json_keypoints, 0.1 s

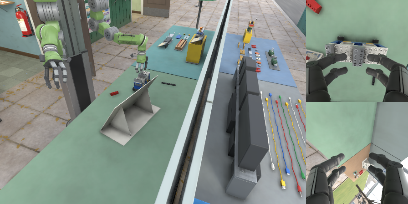R 564 -503 393, 63 -39 -67, 76 13 64, 59, tips 19 -38 147, 18 38 147, -18 37 146, -18 -38 146. L 510 199 145, 0 1 -100, -33 94 1, 43, tips 18 29 131, 18 -30 130, -18 -30 131, -18 29 130. Base. Camera 1347 -862 880, -44 66 -61, 81 58 5
{"right": {"points": [488.3, -455.7, 473.8, 533.9, -507.9, 368.1, 594.1, -497.8, 418.9], "thumb": [18.5, -37.7, 146.6], "index": [18.4, 37.7, 146.5], "middle": [-18.4, 37.4, 146.2], "ring": [-18.4, -37.7, 146.4]}, "left": {"points": [510.1, 197.5, 265.0, 499.5, 228.2, 145.2, 520.2, 168.8, 144.7], "thumb": [18.0, 29.1, 130.6], "index": [18.4, -29.8, 130.1], "middle": [-18.4, -29.6, 130.7], "ring": [-18.4, 29.3, 130.2]}, "base": [0.0, 0.0, 0.000]}

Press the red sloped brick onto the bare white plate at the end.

{"right": {"points": [487.8, -456.0, 473.9, 533.1, -508.3, 368.0, 593.8, -498.0, 419.0], "thumb": [18.5, -37.9, 146.8], "index": [18.4, 38.1, 146.5], "middle": [-18.4, 37.6, 146.3], "ring": [-18.4, -37.3, 146.5]}, "left": {"points": [499.2, 178.1, 297.5, 479.1, 210.9, 177.8, 518.4, 147.3, 177.1], "thumb": [18.0, 36.1, 136.6], "index": [18.4, -37.8, 139.1], "middle": [-18.4, -38.6, 138.7], "ring": [-18.4, 38.3, 139.2]}}
